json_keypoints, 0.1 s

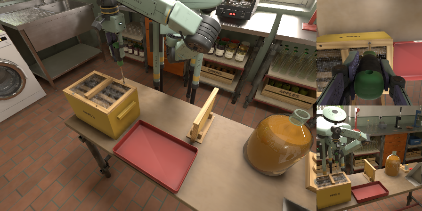R 453 -252 364, -2 0 -100, 48 88 -1, 31. Base. Camera 1078 -5 686, -70 -9 -71, -12 99 -1
{"arm": {"points": [455.0, -252.6, 484.5, 440.9, -274.5, 364.6, 465.1, -230.0, 364.4]}, "base": [0.0, 0.0, 0.000]}

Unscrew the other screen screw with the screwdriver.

{"arm": {"points": [456.0, -252.3, 482.5, 453.1, -270.7, 362.6, 453.2, -235.9, 362.4]}, "base": [0.0, 0.1, 0.000]}
